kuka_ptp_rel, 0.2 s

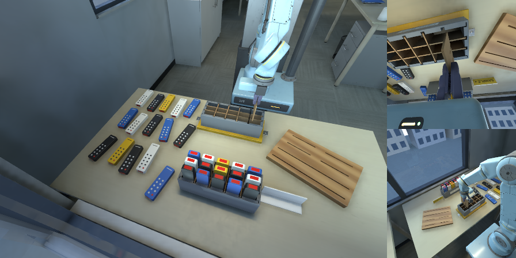R joints 2 11 6 125 -15 51 -11, 426 18 172, 0 0 -100, -4 100 0, 2. Torso joints 466. Base. Camera 999 -17 624, -61 -26 -75, -33 94 -5

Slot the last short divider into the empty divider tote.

PTP_REL {A1 0.54, A2 0.28, A3 -0.52, A4 0.65, A5 0.40, A6 -1.05, A7 0.37}
GRIP(0.0)
